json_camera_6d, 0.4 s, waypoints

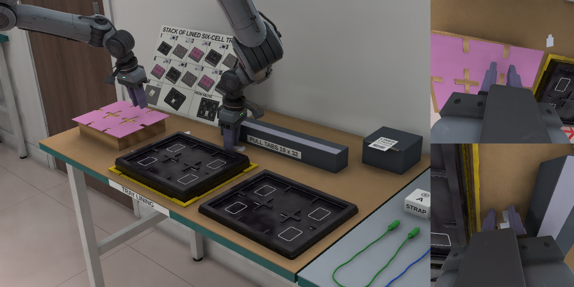R 47 1 1680, -5 87 48, 47 -41 78, 26. L -243 -132 1798, 21 81 55, 71 26 -66, 24. Base. Camera 732, -7 -90 -42
{"right": {"position": [0.047, 0.001, 1.680], "rotation": [-0.879, -0.271, 0.392, 0.474, -0.405, 0.782], "gripper": 0.026}, "left": {"position": [-0.243, -0.132, 1.798], "rotation": [0.674, -0.526, 0.519, 0.708, 0.257, -0.658], "gripper": 0.024}, "base": [0.000, 0.000, 0.000]}

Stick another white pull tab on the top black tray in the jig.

{"right": {"position": [0.040, -0.003, 1.675], "rotation": [-0.877, -0.226, 0.425, 0.481, -0.404, 0.778], "gripper": 0.012}, "left": {"position": [-0.243, -0.131, 1.798], "rotation": [0.674, -0.525, 0.519, 0.708, 0.257, -0.658], "gripper": 0.024}, "base": [0.000, 0.000, 0.000]}
